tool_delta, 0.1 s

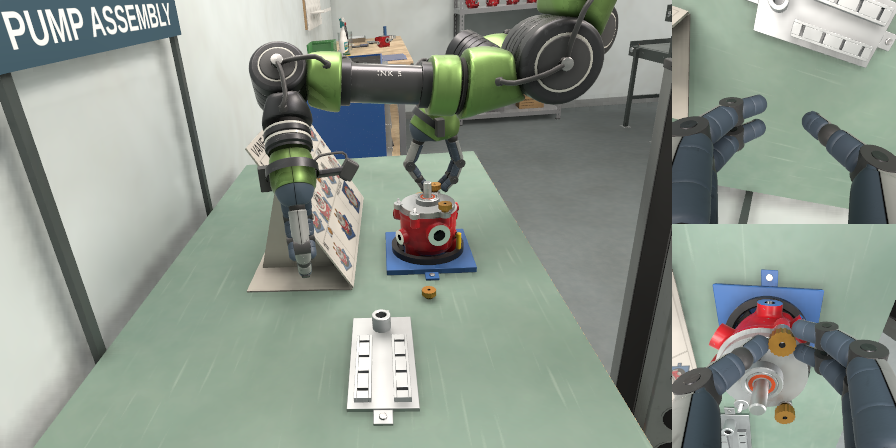R 162 343 910, 1 100 1, 100 -1 7, 20, tips 0 -22 146, 12 15 146, -12 15 147. L -72 317 597, 0 100 0, 12 0 -99, 30, tips 0 24 145, 12 -23 147, -12 -23 146. Base. Camera 1319, -4 41 91, 100 9 0

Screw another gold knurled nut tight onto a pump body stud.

R500499500502499493495t500503500i500498499m500497499 L500500500t500500500i500500500m500500500 B500500500
